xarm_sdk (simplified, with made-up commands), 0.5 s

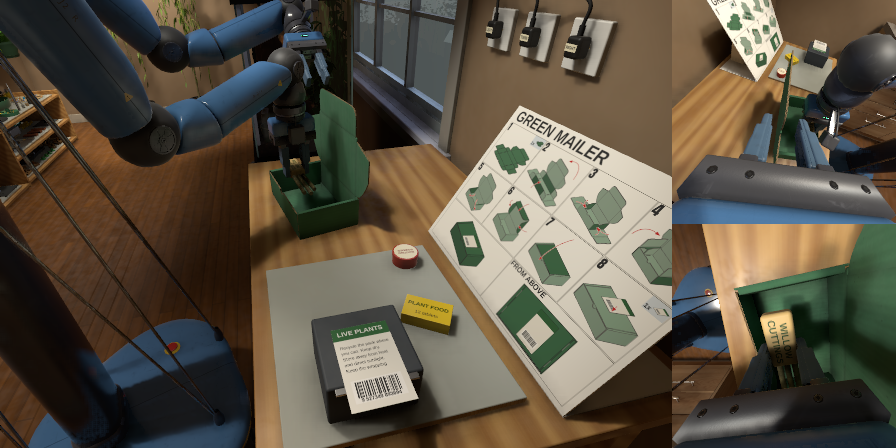R 487 -35 860, 1 0 -100, 99 -13 1, 35. L 598 51 1033, -11 -81 -57, -99 12 2, 34. Base. Camera 180 -774 1239, 40 72 -56, 86 -50 -3
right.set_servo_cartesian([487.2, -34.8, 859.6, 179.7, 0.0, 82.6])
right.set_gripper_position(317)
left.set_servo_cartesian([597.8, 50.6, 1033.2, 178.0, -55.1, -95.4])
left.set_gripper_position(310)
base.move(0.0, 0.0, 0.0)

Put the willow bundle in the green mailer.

right.set_servo_cartesian([487.6, -34.4, 823.5, 179.6, -0.1, 83.1])
right.set_gripper_position(228)
left.set_servo_cartesian([597.5, 50.1, 1033.6, 178.0, -55.0, -95.5])
